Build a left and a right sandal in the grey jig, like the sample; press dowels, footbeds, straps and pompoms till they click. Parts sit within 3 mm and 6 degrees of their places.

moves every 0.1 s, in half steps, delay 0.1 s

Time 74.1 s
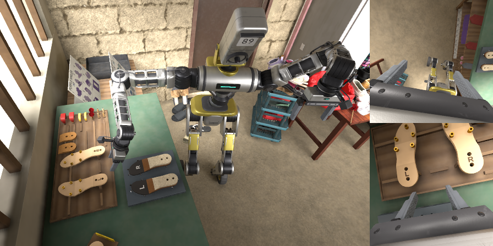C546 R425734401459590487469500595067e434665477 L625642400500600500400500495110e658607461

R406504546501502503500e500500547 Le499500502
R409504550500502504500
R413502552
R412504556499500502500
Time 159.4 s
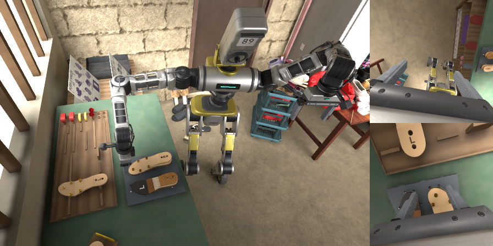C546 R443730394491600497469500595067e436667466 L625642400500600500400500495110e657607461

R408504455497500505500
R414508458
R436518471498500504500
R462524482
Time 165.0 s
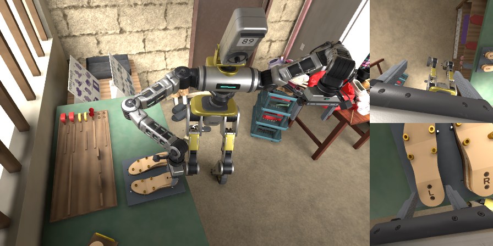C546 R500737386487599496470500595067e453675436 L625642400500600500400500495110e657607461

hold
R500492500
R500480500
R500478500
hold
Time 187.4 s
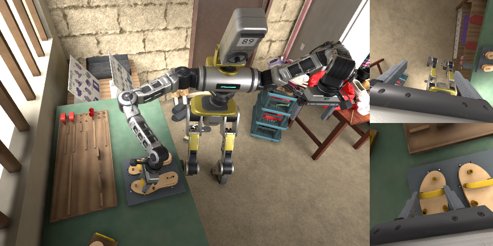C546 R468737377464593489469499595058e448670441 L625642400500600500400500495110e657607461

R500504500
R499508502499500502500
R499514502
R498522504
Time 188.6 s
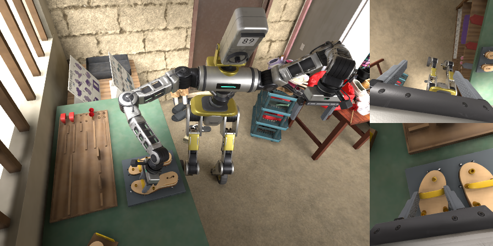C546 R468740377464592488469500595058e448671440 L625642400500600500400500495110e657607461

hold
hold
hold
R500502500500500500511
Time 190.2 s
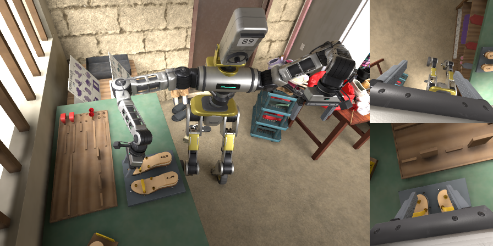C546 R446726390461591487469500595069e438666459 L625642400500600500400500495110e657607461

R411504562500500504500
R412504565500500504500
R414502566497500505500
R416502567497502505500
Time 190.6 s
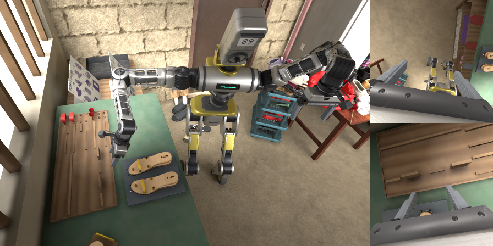C546 R426727404458590486469500595069e433665478 L625642400500600500400500495110e657607461

R415502569500502504500e503498576 Le502500501
R417502570500500504500
R419504570498500504500
R419504573498500504500
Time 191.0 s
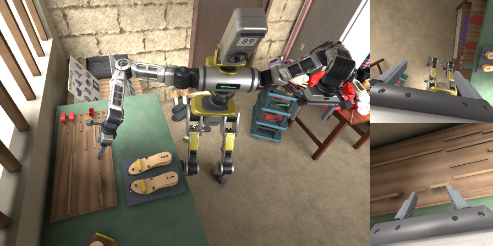C546 R408727419455588486469500595069e434663496 L625642400500600500400500495110e657607461

R421502574498500504500
R421502574500500504500e516500556
R423502575499500506500
R425504576
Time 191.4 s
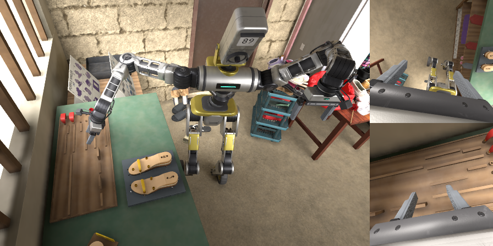C546 R390728436453587485469500595069e437662509 L625642400500600500400500495110e657607461

R426504579500502504500
R427502579497502505500
R429502580497500505500e516506531
R430502583500500504500e512512524
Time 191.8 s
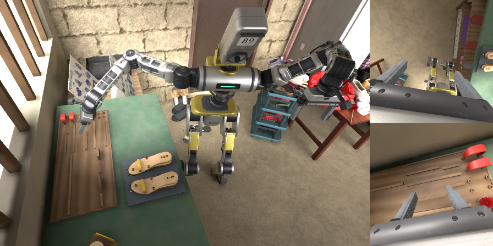C546 R373729453450585484470500595069e441661517 L625642400500600500400500495110e657607461

R430504583500500504500
R433504582497500505500
R434508583
R439514579500500504500
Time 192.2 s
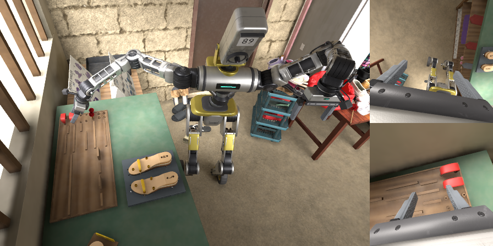C546 R358730472447583483470501595069e443664522 L625642400500600500400500495110e657607461

R456522558
R475524535501500503500
R488514514
hold
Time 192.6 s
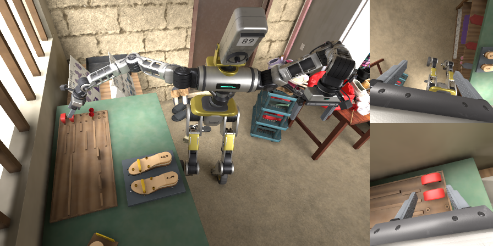C546 R349734483445582483470500595069e443669521 L625642400500600500400500495110e657607461

hold
hold
R502514501e502514501
R502528501
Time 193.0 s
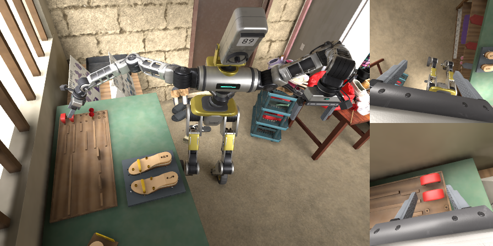C546 R349734483445582483470500595069e442669520 L625642400500600500400500495110e657607461

R500536500
R499536497
R500530500
R500522500
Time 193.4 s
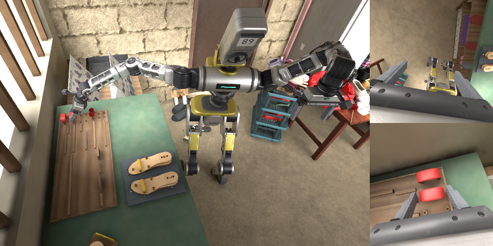C546 R349742483445582483470500595069e442673519 L625642400500600500400500495110e657607461

R500512500
hold
hold
R501500498500500500479
hold
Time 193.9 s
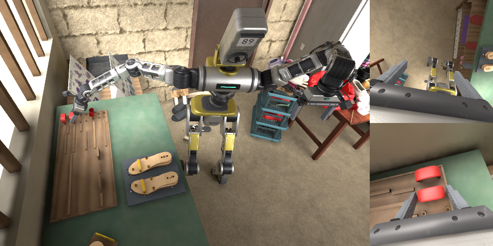C546 R349744483445582483470500595069e442675518 L625642400500600500400500495110e657607461

R500500500
hold
R500498500
R500486500
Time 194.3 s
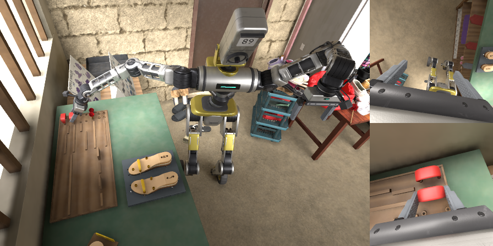C546 R349744483445582483470500595058e442675518 L625642400500600500400500495110e657607461

R502472496
R508464480
R518464457
R530470432e496476498
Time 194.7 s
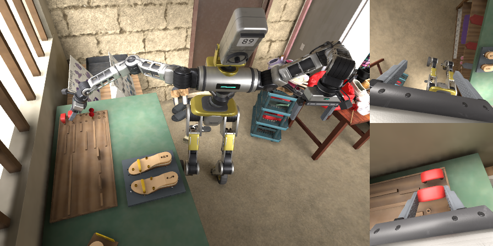C546 R350738480445582483470500595058e442671519 L625642400500600500400500495110e657607461

R541478413
R547484405
R553490406
R558492410e492494480
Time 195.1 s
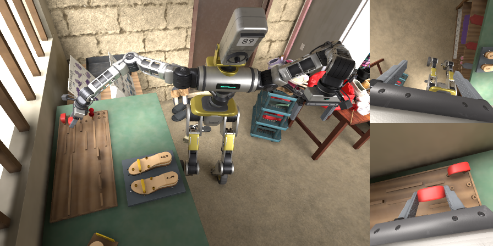C546 R360734461445582483470500595058e441665517 L625642400500600500400500495110e657607461

R560494414e490500479
R565494414e491502475
R569494419
R574494423
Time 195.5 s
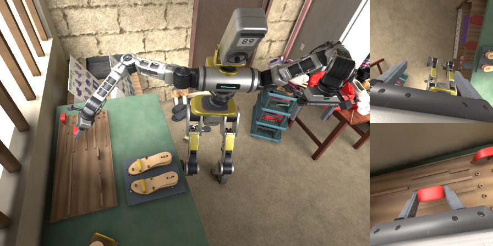C546 R374732442445582483470500595058e438665512 L625642400500600500400500495110e657607461

R578494428
R582494432
R585494436
R588494442
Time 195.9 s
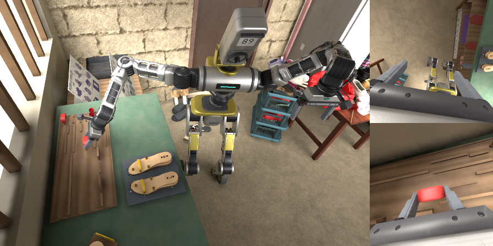C546 R392731426445582483470500595058e436664504 L625642400500600500400500495110e657607461

R592494449
R596494453e495508457
R598494458
R600494464
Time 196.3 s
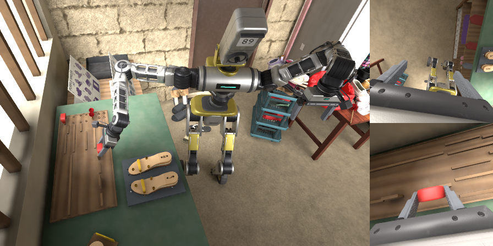C546 R413729415445582483470500595058e434665495 L625642400500600500400500495110e657607461

R602496472
R604494477
R605494480
R606496487
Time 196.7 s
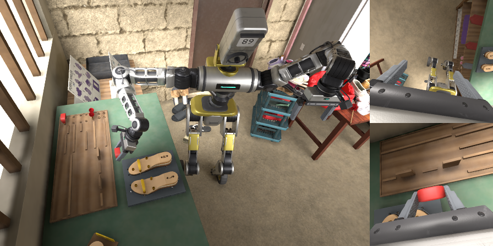C546 R436728409445582483470500595058e433665482 L625642400500600500400500495110e657607461

R606498492
R604502495e516500416
R598506499500498500500e523498417
R574514500
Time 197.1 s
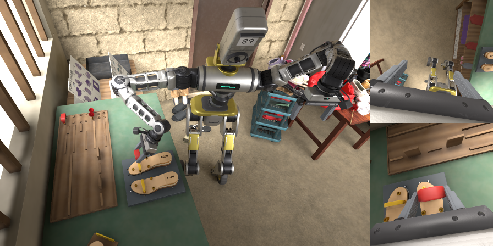C546 R460727408445582482469500595058e436666465 L625642400500600500400500495110e657607461

R546520502
R520514501
R504506500
hold
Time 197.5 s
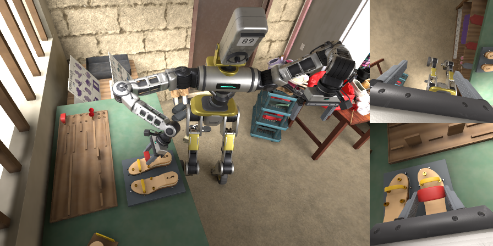C546 R469730408445582482469500595058e440667455 L625642400500600500400500495110e657607461

hold
R500510500
R500518500
hold
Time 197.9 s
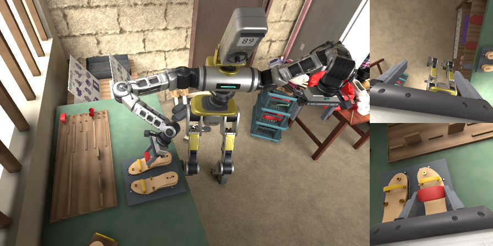C546 R469732408445582482469500595058e440667454 L625642400500600500400500495110e657607461

R500504500
hold
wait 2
R500504500
R500508500
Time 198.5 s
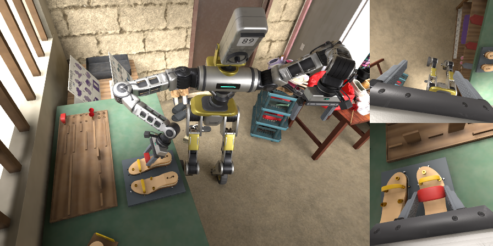C546 R469733408445582482469500595058e440668454 L625642400500600500400500495110e657607461

R500512500
R499518502502500501500
R498522504
R495532504505498498500
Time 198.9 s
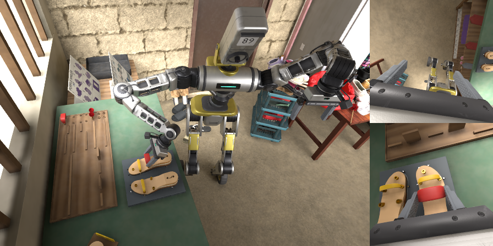C546 R469735408444581482469500595058e440668453 L625642400500600500400500495110e657607461

R495538506
R495540506
R495536506
R498522504505500496500
